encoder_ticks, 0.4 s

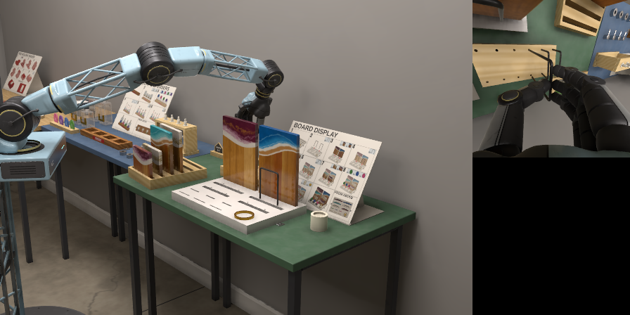R joints 1 66 37 45 -6 82 -104, 883 298 206, -26 39 -88, -50 73 47, 0, tips 0 -13 175, 30 10 178, 0 10 177, -30 10 178. Torso joints 527. Base. Camera 595 -2060 812, 10 95 -29, 99 -10 0
2060,2797,2470,2560,1977,2986,861,0,0,-13,175,30,10,178,0,10,177,-30,10,178,527,0,0,2048

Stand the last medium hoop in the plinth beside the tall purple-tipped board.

2145,2679,2551,2744,1965,2893,1008,0,0,5,166,30,-1,173,0,1,173,-30,0,174,526,0,0,2048
